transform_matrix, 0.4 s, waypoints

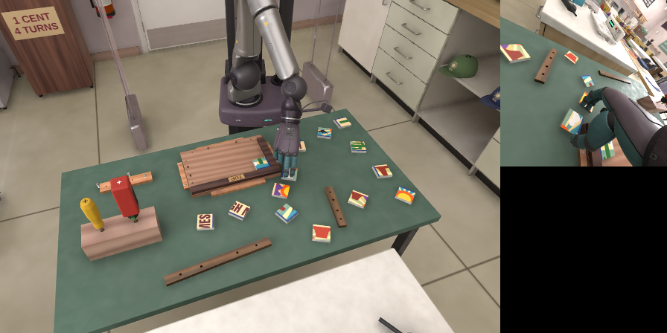R 469 136 896, 0 0 -100, 98 -19 0, 58, tips 15 10 124, 24 83 126, 6 83 125, -10 40 66, -21 39 59. Base. Camera 1212 -4 1675, -69 1 -73, 2 100 0
matrix: 0.191 0.982 0.000 0.469 0.982 -0.191 -0.001 0.136 -0.001 0.001 -1.000 0.896; gripper: 0.058; thumb: 0.015 0.010 0.124; index: 0.024 0.083 0.126; middle: 0.006 0.083 0.125; ring: -0.010 0.040 0.066; little: -0.021 0.039 0.059
base: 0.000 0.000 0.000

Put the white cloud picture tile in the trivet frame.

matrix: 0.210 0.978 -0.001 0.469 0.978 -0.210 -0.003 0.138 -0.003 -0.001 -1.000 0.864; little: -0.021 0.039 0.060
